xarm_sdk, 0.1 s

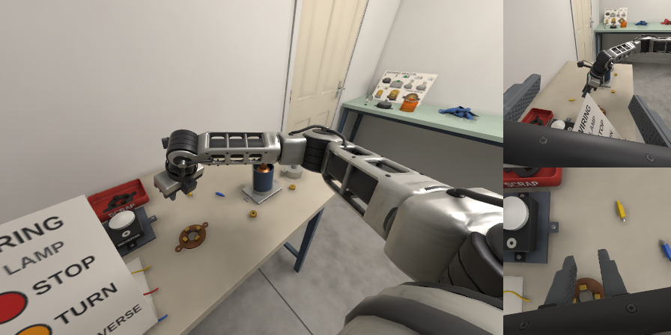R 537 -26 124, 44 20 -87, 41 -91 0, 28. L 337 309 444, 44 -88 -18, -88 -38 -29, 110. Base. Head -29 36. Camera 116 -43 476, 71 -39 -59, -49 -87 0
right.set_servo_cartesian([537.2, -26.2, 124.2, -179.7, -29.1, 24.1])
right.set_gripper_position(217)
left.set_servo_cartesian([337.3, 308.8, 443.8, -122.6, -70.2, -122.5])
left.set_gripper_position(850)
base.move(0.0, 0.0, 0.0)
head.move(-29.0, 35.9)

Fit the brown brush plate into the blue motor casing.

right.set_servo_cartesian([537.6, -17.3, 124.2, -179.8, -28.9, 24.9])
left.set_servo_cartesian([335.0, 311.1, 443.8, -122.6, -70.2, -122.0])
base.move(0.0, 0.0, -0.4)
